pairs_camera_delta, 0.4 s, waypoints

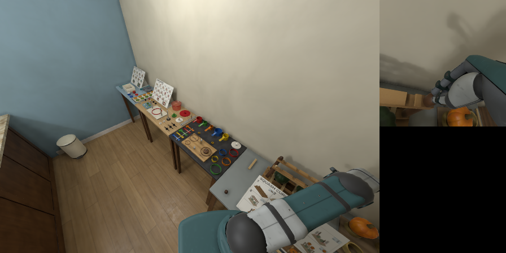R 884 361 752, -1 71 71, 96 -18 20, 0, tips 15 41 125, 24 51 125, 6 53 126. Base. Camera 1033, 0 -73 -68

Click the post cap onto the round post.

position x=+0 y=+7 z=+7 rotation rx=-0.3 ry=-0.3 rz=-0.2 thumb thumb_x=+3 thumb_y=+30 thumb_z=-14 index index_x=-5 index_y=-14 index_z=-6 middle middle_x=-1 middle_y=-13 middle_z=-7 | base forward=+0 left=+0 turn_left=+0.0
